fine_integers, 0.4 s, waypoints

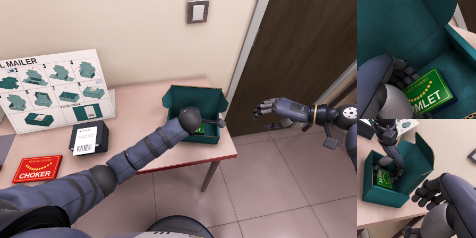R 516 -234 154, 16 39 -90, 34 84 43, 43, tips 15 18 124, 21 76 126, 4 75 125, -13 76 121, -27 78 109. L 541 11 34, 4 0 -100, -100 -4 -4, 57, tips 15 -10 124, 21 -81 126, 3 -82 125, -12 -82 121, -28 -90 109. Base. Head 9 54. Camera 121 11 662, 58 9 -81, 15 -99 0
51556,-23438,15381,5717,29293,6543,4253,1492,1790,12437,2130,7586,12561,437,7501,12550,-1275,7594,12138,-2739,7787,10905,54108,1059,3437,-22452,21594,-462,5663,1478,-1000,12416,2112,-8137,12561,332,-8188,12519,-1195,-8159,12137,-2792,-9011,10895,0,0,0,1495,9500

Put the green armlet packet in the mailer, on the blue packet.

51601,-23433,15360,5719,29297,6544,4239,1510,1846,12436,2142,7641,12555,391,7558,12566,-1273,7598,12137,-2783,7782,10907,54104,1148,3223,-22450,21584,-435,5911,1475,-781,12413,2112,-8249,12565,420,-8393,12520,-1186,-8263,12140,-2792,-9111,10795,-10,1,-1,1488,9495
